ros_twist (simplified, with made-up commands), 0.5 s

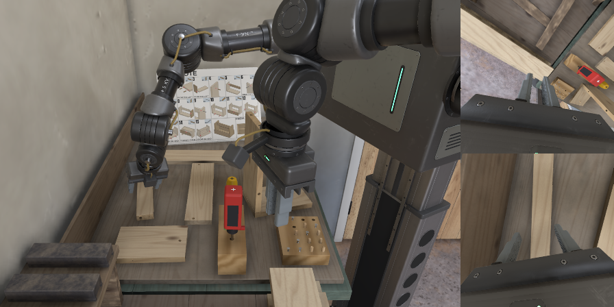R 581 -369 92, 8 -48 -87, -99 2 -10, 68. L 479 182 367, 0 0 -100, -10 -100 0, 20. Base. Camera 747 551 741, -39 -77 -51, -90 44 1

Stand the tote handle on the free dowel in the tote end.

right_twist: {linear: {x: 0.000, y: -0.009, z: 0.006}, angular: {x: -0.03, y: 0.76, z: 1.24}}
right_gripper: {position: 0.068}
left_twist: {linear: {x: 0.000, y: 0.000, z: 0.000}, angular: {x: 0.00, y: 0.00, z: 0.00}}
left_gripper: {position: 0.020}
cmd_vel: {linear: {x: 0.000, y: 0.000}, angular: {z: 0.000}}
